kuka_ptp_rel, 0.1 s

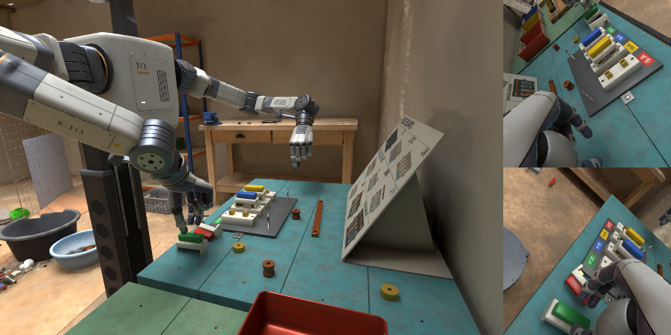R joints 99 66 -131 116 119 -38 -72, 377 -224 869, 0 0 -100, -9 100 0, 28, tips 15 25 124, 23 68 126, 6 68 125, -10 40 66, -21 39 60. L joints 52 56 -59 92 102 -70 -64, 509 243 898, 0 0 -100, -3 100 0, 13, tips 15 -27 125, 15 -67 125, 6 -43 74, -10 -40 66, -21 -39 60. Torso joints 724. Base. Camera 734 -684 1138, -38 89 -25, 92 38 -5

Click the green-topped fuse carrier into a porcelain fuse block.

R: PTP_REL {A1 -0.60, A2 -0.19, A3 0.11, A4 -0.34, A5 0.03, A6 0.30, A7 -0.34}
R: GRIP(27.9)
L: GRIP(12.6)
